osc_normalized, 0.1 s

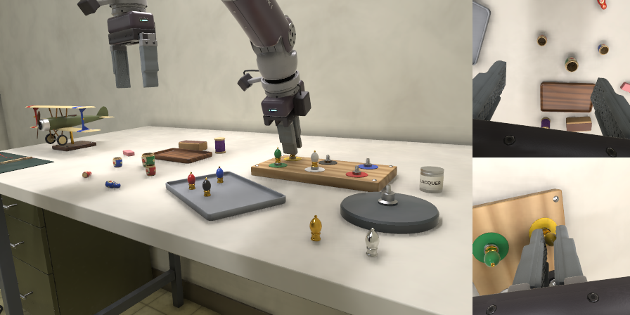R 697 15 49, 39 12 -91, 89 18 41, 13. L 484 234 189, 0 0 -100, 0 100 0, 94. Camera 103 -427 188, 68 70 -21, 71 -71 -4

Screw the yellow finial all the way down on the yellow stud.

[-0.002, 0.000, -0.004, 0.129, 0.036, -0.296, 1.00, 0.000, 0.001, 0.000, 0.000, 0.000, 0.000, -1.00]
